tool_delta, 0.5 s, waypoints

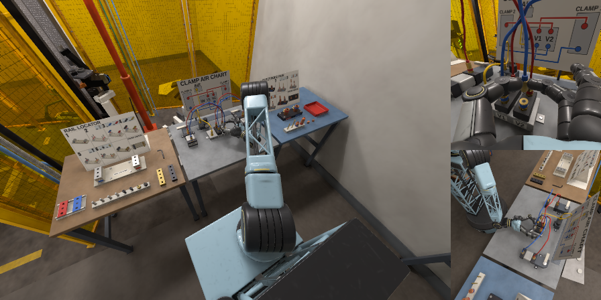R -3 808 947, -71 0 70, 70 0 71, 6, tips 0 -18 158, 30 95 176, 0 12 160, -30 95 176. Camera 930, 0 77 64, 100 0 0

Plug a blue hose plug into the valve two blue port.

R499499501500499500494t500518488i500500500m500471479r500500500
